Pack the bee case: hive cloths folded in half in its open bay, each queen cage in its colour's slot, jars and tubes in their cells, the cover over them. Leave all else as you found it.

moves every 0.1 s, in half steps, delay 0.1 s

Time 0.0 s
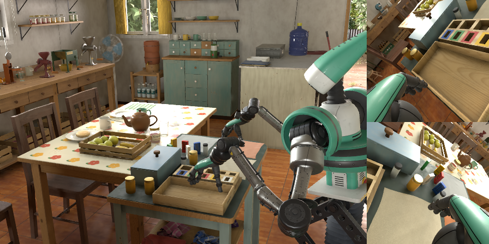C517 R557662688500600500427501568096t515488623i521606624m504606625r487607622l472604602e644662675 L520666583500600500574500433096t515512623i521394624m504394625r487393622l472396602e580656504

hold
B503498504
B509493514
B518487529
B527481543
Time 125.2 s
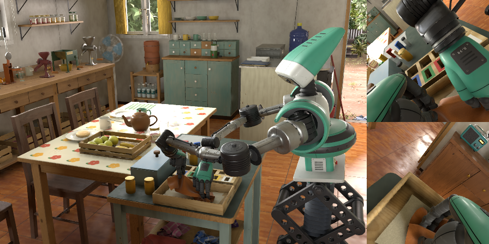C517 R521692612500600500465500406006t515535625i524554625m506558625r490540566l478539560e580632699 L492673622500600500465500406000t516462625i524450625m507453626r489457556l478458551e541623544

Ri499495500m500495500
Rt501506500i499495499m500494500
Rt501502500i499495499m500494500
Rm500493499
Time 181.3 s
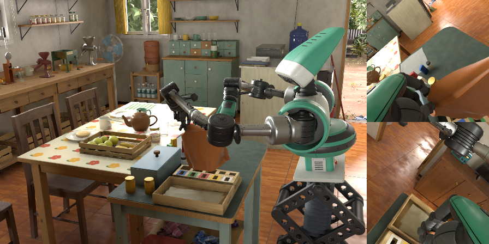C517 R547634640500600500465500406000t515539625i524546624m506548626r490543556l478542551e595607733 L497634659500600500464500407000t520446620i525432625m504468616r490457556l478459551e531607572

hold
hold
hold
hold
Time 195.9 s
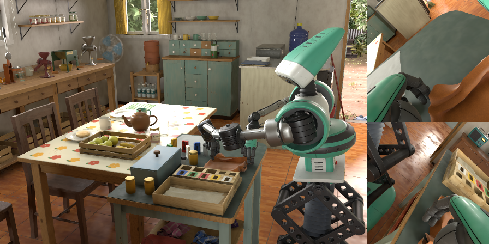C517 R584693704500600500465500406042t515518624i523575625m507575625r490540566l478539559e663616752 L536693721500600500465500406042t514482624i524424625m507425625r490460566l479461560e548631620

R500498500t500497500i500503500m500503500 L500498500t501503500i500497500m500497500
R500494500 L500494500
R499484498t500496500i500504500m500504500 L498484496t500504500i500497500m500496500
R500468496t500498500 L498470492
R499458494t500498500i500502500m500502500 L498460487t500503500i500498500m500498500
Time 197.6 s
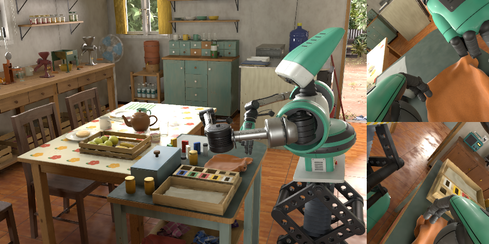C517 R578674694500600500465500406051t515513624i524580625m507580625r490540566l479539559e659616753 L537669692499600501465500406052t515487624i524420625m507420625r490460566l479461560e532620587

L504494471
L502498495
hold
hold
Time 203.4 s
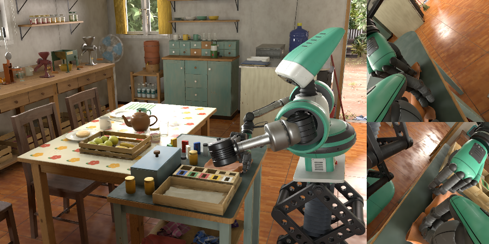C517 R579696712500600500465500406000t516549622i523553625m505544622r490543556l478542551e660618753 L571694680500600500465500406027t515475624i524432625m507433625r490460566l479461560e534631580

Lt500496500i500504500m500505500
Lt500496500i500505500m500505500
Lt500496500i500505500m500505500
Lt500496500i500505500m500505500
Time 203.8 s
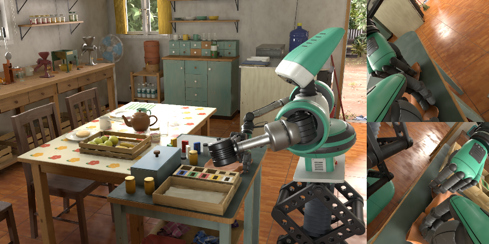C517 R579696712500600500465500406000t516549622i523553625m505544622r490543556l478542551e660618753 L571694680500600500465500406016t515470624i524438625m507439625r490460566l479461560e534631580

Lt500496500i500505500m500505500
Lt500495500i500505500m500505500
Lt500495500i500505500m500505500
Lt500495500i500505500m500505500
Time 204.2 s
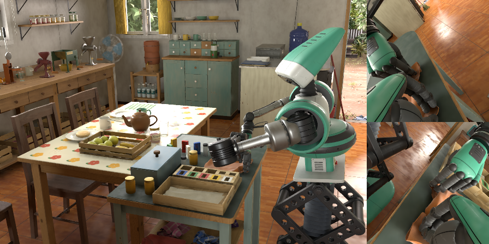C517 R579696712500600500465500406000t516549622i523553625m505544622r490543556l478542551e660618753 L571694680500600500465500406005t515465624i524444625m507446626r490460566l479461560e534631580

Lt500495500i500505500m500506500
Lt499495500i500505500m500506500
Lt499495500i500506500
Lt499493500i500506499
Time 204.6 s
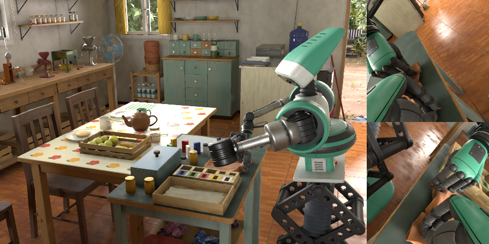C517 R579696712500600500465500406000t516549622i523553625m505544622r490543556l478542551e660618753 L571694680500600500465500406000t515462625i524449626m507450627r490460566l479461560e534631580

Lt500492499
Lt500492499
Lt501491496i498504498m499506497
Lt501484494i497508497m499508496r500500497l500500498
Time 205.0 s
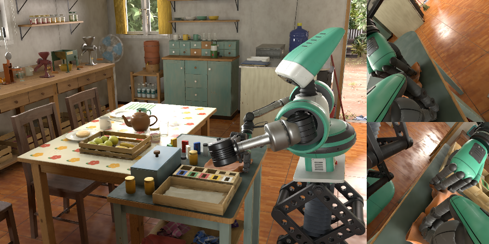C517 R579696712500600500465500406000t516549622i523553625m505544622r490543556l478542551e660618753 L571694680500600500465500406000t515458626i525451625m507452626r490460566l479461560e534631580

Lt502479492i496510496m498510495
Lm498509495r500500497l501500497
Lr500500497l501499497
Lr500500497
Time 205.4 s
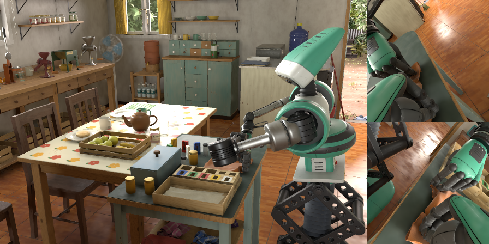C517 R579696712500600500465500406000t516549622i523553625m505544622r490543556l478542551e660618753 L571694680500600500465500406000t515454624i525452625m503456624r490460562l479461556e534631580

Lr500500497l500500498
Lr500500497l500500498
Ll500500498
Lr500499497l500499498
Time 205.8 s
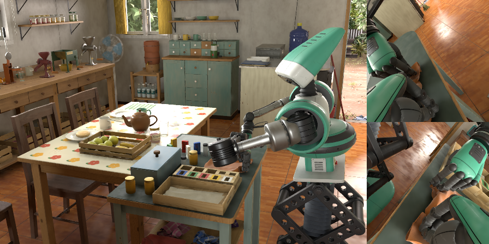C517 R579696712500600500465500406000t516549622i523553625m505544622r490543556l478542551e660618753 L571694680500600500465500406000t515454624i525452625m503456624r491460559l479460554e534631580

L500498496l500499498
L502496490
L502496486r499499499l500499499
L501496484l500499499e497490488
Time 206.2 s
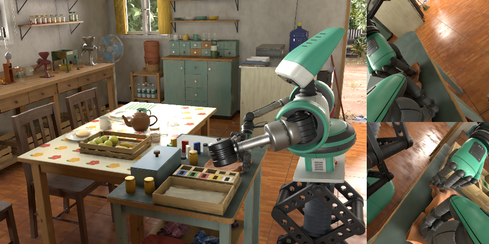C517 R579696712500600500465500406000t516549622i523553625m505544622r490543556l478542551e660618753 L572693679500600500465500406000t515454624i525452625m503456624r490459557l479459552e534631578

L503498483r499499499
L503498483r500498499
L503500483
L503500483
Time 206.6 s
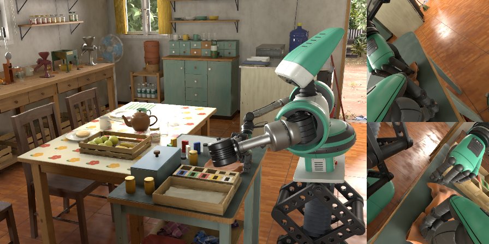C517 R579696712500600500465500406000t516549622i523553625m505544622r490543556l478542551e660618753 L572693675500600500465500406000t515454624i525452625m503456624r490457556l478458551e534630575

L503500483
L502500481t500503500i499498500m503494501r500501503l501501503
L502500481r500502506l501502505
L505498482r500502507l501502506
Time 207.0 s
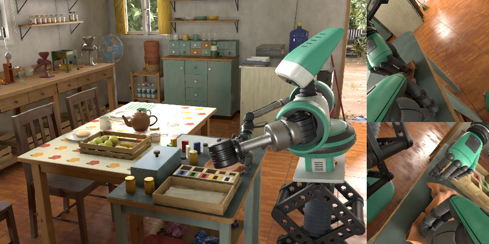C517 R579696712500600500465500406000t516549622i523553625m505544622r490543556l478542551e660618753 L573693672500600500465500406000t515457625i524451625m505453625r490458559l479459553e534630571

L503500483t500499500r500502506l500501505
L503500483t499498499
L501500484
L501498484t499499499i501499500r500500501
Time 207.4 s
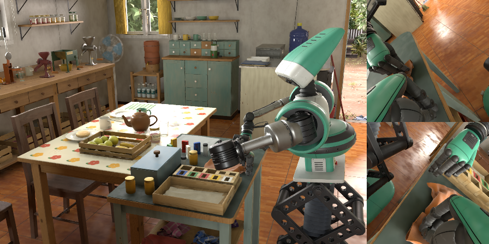C517 R579696712500600500465500406000t516549622i523553625m505544622r490543556l478542551e660618753 L573693668500600500465500406000t515457625i524451625m506452625r490460564l479460558e534630568

L502498486
L503500488m500498501
Lt499499499i500498500
L501500497m500497501
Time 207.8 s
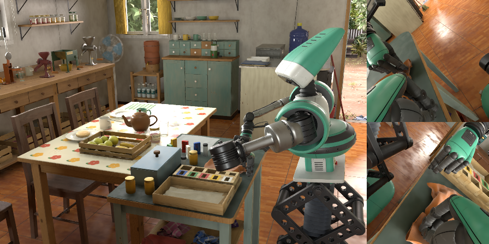C517 R579696712500600500465500406000t516549622i523553625m505544622r490543556l478542551e660618753 L573693666500600500465500406000t515457624i524451625m506452625r490460565l479460558e535629566

Li501498500
Lt499498499m499498501r500500499
Lt500497499i501498500l500500499
Lt500497499r500499498
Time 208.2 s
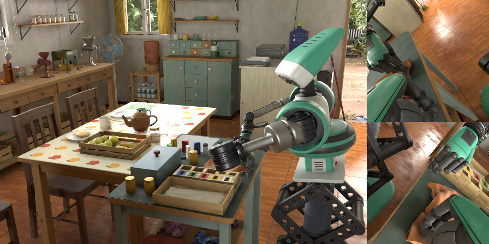C517 R579696712500600500465500406000t516549622i523553625m505544622r490543556l478542551e660618753 L573693666500600500465500406000t514458624i524452625m505450625r490460564l478460558e535629565

Ll500500499
Ll501500499
Lm501500499r500500499
hold
Lm501501499
Lt500496499m500501500l500500499
Lr500500499
Lt500497499
hold
Lt500498499r500500501
Lt500497499l500500501
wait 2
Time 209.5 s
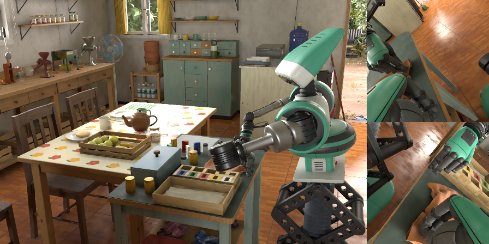C517 R579696712500600500465500406000t516549622i523553625m505544622r490543556l478542551e660618753 L573693666500600500465500406000t514458624i524452625m505450625r490459562l478460556e535629566

Lr500500499
Ll500500499
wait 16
Lm500501499
hold
hold
hold
Lt500496499m500502500
hold
hold
Lt500498499m501501500
Lr500500501l501500501
hold
Lt500497499m500501499r500500502
hold
hold
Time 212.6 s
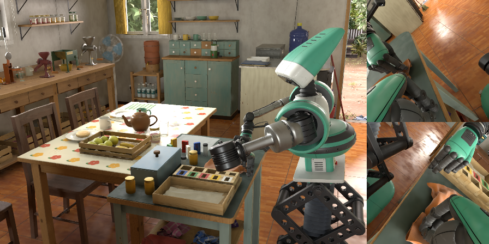C517 R579696712500600500465500406000t516549622i523553625m505544622r490543556l478542551e660618753 L573693666500600500465500406000t514459624i524452625m506450625r490460563l479460557e535629566

Lr499500500
Lr499500499
hold
hold
hold
Ll500500499
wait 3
Li500498500
hold
Lt500497498
Lt500496498r500499499
hold
L500496504
L498488519m499501500r500500499l500500499
L495482536
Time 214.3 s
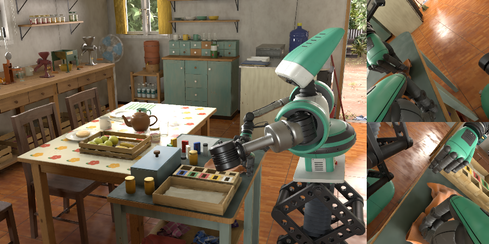C517 R579696712500600500465500406000t516549622i523553625m505544622r490543556l478542551e660618753 L573693666500600500465500406000t514459623i523452625m506450625r490459562l478460556e535629567

L493486546
L493494550
L492502553
L494510547
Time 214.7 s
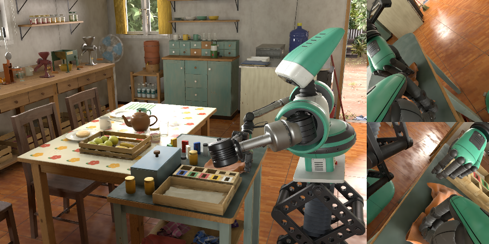C517 R579696712500600500465500406000t516549622i523553625m505544622r490543556l478542551e660618753 L572691676500600500465500406000t514459623i523452625m505451625r490459561l478460555e534629577

L498516528
L500520509e503502510
L500522500e502502504
L499518498t502485495i499506497m500509496e503506501
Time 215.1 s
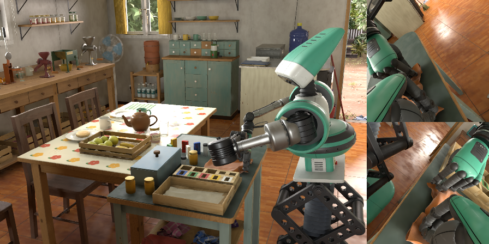C517 R579696712500600500465500406000t516549622i523553625m505544622r490543556l478542551e660618753 L571694681500600500465500406000t514459623i523452625m505451625r490459561l478460555e534630580

Lt504471488i496512494m499515492r500499499l501499499
L500502500t505463481i494516491m498519489r500499498l501499498
Lt505464481i494514492r500499497
Lt505465482i494513493l500499498
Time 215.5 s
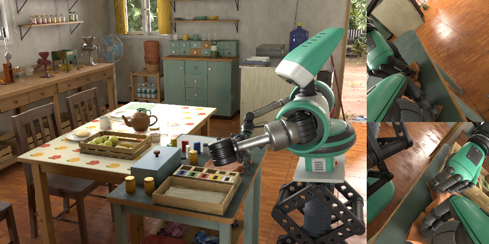C517 R579696712500600500465500406000t516549622i523553625m505544622r490543556l478542551e660618753 L571696681500600500465500406000t515454623i524454624m506453625r490458560l479459554e534631580

L501502497i494515492r500499497l500499498
Li494516492
hold
Lt505467482i493518491m497518489l500500499
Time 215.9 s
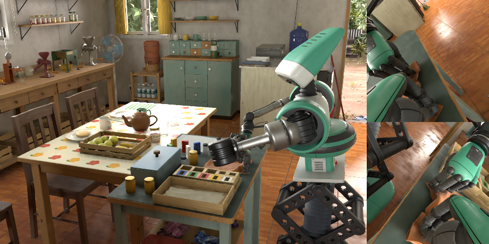C517 R579696712500600500465500406000t516549622i523553625m505544622r490543556l478542551e660618753 L571696681500600501465500406000t515453624i524452625m506452625r490457557l478458551e534631580

Lr500499499
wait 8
L500502491
L501502484
L500502478
